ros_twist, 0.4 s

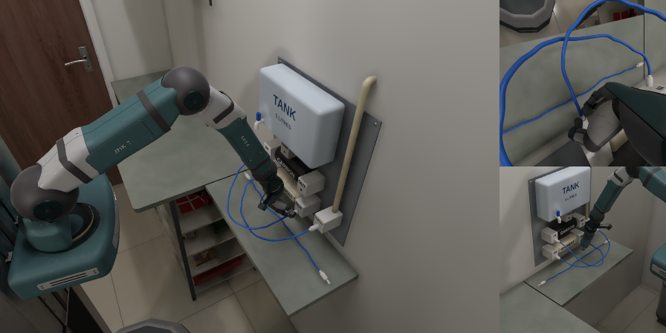R 656 57 948, 60 -47 -64, -15 73 -67, 6, tips 22 32 106, 19 60 108, 6 45 63. Camera 286 -562 1775, 26 71 -65, 94 -34 0

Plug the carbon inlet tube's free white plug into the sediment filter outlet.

twist: {linear: {x: -0.029, y: -0.006, z: 0.001}, angular: {x: 0.04, y: -0.04, z: -0.05}}
gripper: {position: 0.006}
thumb: {thumb_x: -0.007, thumb_y: 0.003, thumb_z: -0.002}
index: {index_x: -0.003, index_y: 0.005, index_z: 0.000}
middle: {middle_x: 0.000, middle_y: -0.001, middle_z: 0.017}
